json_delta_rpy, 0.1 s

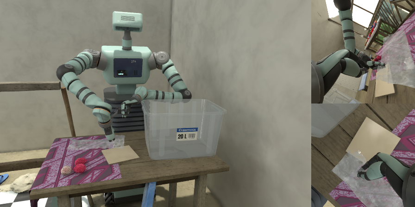R 480 -136 662, -82 13 -56, 57 10 -81, 0, tips 11 35 104, 15 42 105, 5 38 53. L 417 -61 754, 53 -24 -81, -43 75 -51, 0, tips 11 -37 103, 18 -43 106, 3 -42 105. Camera 1529 -192 1109, -93 26 -24, 26 97 2

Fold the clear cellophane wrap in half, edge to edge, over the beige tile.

{"right": {"position": {"x": 1.8, "y": -0.8, "z": -4.0}, "rotation": {"roll": -0.1, "pitch": 0.0, "yaw": -0.8}}}
